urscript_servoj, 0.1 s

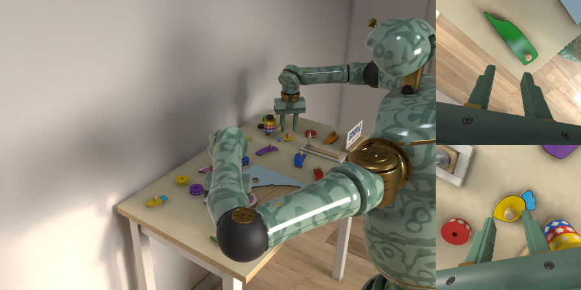R joints 96 44 -87 74 -128 103 -133, 618 -318 48, 0 -2 -100, 74 67 -1, 35. L joints 101 75 -83 128 128 -114 32, 420 324 125, 0 1 -100, -86 -51 -1, 35. Torso joints 196. Base. Camera -117 1014 826, 55 -68 -49, -78 -62 -3
servoj([1.6798, 0.7627, -1.5270, 1.2993, -2.2370, 1.7938, -2.3253]) # right
rq_move(174) # right
servoj([1.7623, 1.3054, -1.4464, 2.2378, 2.2398, -1.9948, 0.5504]) # left
rq_move(174) # left
set_torso([0.196])
set_base([0.000, 0.000, 0.0000])

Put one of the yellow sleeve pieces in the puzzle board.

servoj([1.6798, 0.7633, -1.5269, 1.3002, -2.2373, 1.7937, -2.3247]) # right
servoj([1.7605, 1.3056, -1.4466, 2.2313, 2.2464, -1.9957, 0.5418]) # left
set_base([0.000, 0.000, 0.0001])
